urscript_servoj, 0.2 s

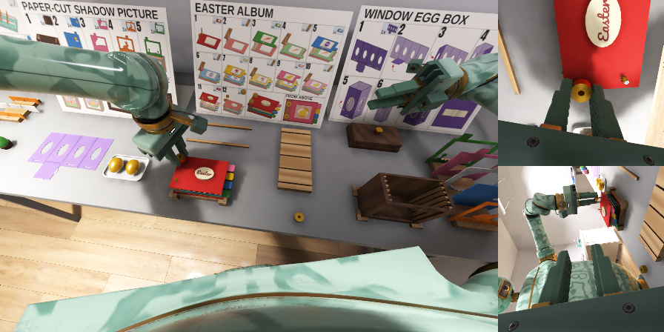R joints 46 71 -39 83 -55 105 -45, 452 -327 199, -4 99 -12, 14 -12 -98, 24. L joints 117 32 -118 116 117 -80 159, 437 129 87, 0 0 -100, -84 54 0, 21. Torso joints 262. Base. Head -7 60. Camera 164 -9 480, 49 -6 -87, -13 -99 0
servoj([0.7942, 1.2432, -0.6830, 1.4528, -0.9589, 1.8323, -0.7873]) # right
rq_move(199) # right
servoj([2.0435, 0.5579, -2.0559, 2.0180, 2.0494, -1.3911, 2.7791]) # left
rq_move(205) # left
set_torso([0.262])
set_base([0.000, 0.000, 0.0000])
set_head([-0.1293, 1.0488])

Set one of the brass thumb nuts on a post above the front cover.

servoj([2.0398, 0.5572, -2.0568, 2.0167, 2.0453, -1.3890, 2.7789]) # left
rq_move(254) # left
set_base([0.000, 0.000, -0.0001])
set_head([-0.1303, 1.0473])
